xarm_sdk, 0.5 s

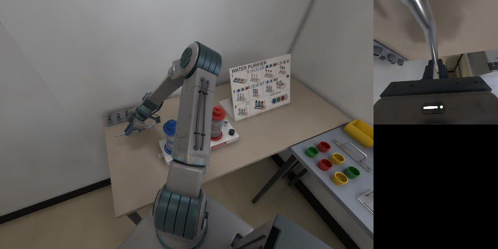R 541 -157 928, 40 54 -74, -80 60 0, 12. Base. Head -52 49. Camera -29 88 1609, 40 -52 -75, -79 -61 0
arm.set_servo_cartesian([540.5, -156.8, 928.4, 179.6, 42.0, -126.9])
arm.set_gripper_position(93)
base.move(0.0, 0.0, 0.0)
head.move(-52.1, 49.0)

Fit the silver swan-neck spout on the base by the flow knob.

arm.set_servo_cartesian([523.3, -225.0, 962.9, 179.3, 31.8, -147.0])
arm.set_gripper_position(3)
head.move(-52.0, 49.0)
